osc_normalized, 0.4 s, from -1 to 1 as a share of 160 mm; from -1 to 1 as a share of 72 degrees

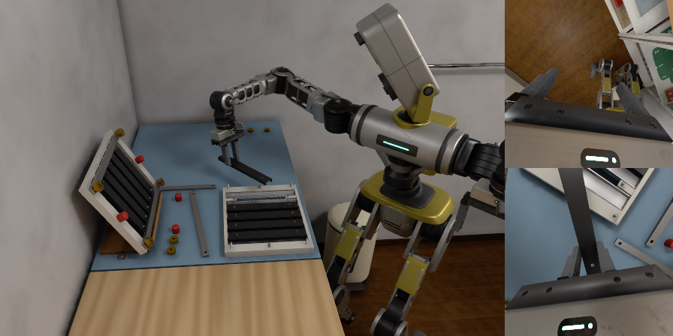R 267 -486 90, 1 19 -98, 100 -4 0, 29. L 300 300 222, 0 0 -100, -7 -100 0, 110. Base. Camera 1129 361 818, -64 -56 -53, -66 75 0

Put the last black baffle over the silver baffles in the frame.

[0.295, 0.496, -0.032, 0.001, -0.002, 0.456, 1.00, 0.000, 0.000, 0.000, 0.000, 0.000, 0.000, -1.00, 0.000, 0.000, 0.000]
